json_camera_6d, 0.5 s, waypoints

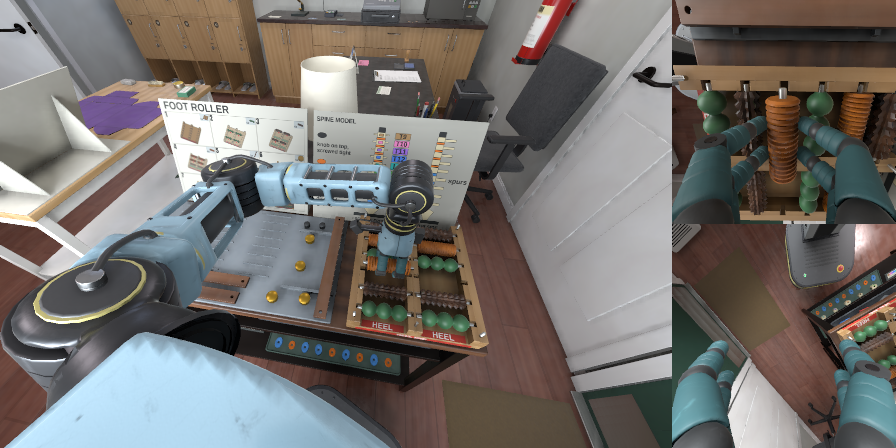R 396 205 200, 0 66 75, -74 -51 44, 112, tips 19 -66 131, 19 66 131, -19 66 131, -19 -66 131. L 117 89 541, -1 66 75, 16 -74 65, 28, tips 19 21 131, 19 -23 131, -19 -23 131, -19 21 131. Base. Head 33 49. Camera 550, 0 -66 -75
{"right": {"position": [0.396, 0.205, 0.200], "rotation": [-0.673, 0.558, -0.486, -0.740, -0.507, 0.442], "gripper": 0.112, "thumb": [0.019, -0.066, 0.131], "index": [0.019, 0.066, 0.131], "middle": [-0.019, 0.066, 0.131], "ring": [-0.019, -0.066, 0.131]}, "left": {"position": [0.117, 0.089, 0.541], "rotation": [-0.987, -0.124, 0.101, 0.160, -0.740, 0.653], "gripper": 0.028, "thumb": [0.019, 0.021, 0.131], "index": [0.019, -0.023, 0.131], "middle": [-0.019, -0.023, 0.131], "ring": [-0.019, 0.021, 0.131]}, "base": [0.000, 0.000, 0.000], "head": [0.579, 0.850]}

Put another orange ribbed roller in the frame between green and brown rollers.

{"right": {"position": [0.396, 0.205, 0.200], "rotation": [-0.673, 0.558, -0.486, -0.740, -0.507, 0.443], "gripper": 0.112, "thumb": [0.019, -0.066, 0.131], "index": [0.019, 0.066, 0.131], "middle": [-0.019, 0.066, 0.131], "ring": [-0.019, -0.066, 0.131]}, "left": {"position": [0.116, 0.089, 0.543], "rotation": [-0.987, -0.122, 0.104, 0.160, -0.741, 0.653], "gripper": 0.013, "thumb": [0.019, 0.010, 0.127], "index": [0.019, -0.006, 0.125], "middle": [-0.019, -0.006, 0.125], "ring": [-0.019, 0.006, 0.125]}, "base": [0.000, 0.000, 0.000], "head": [0.579, 0.850]}
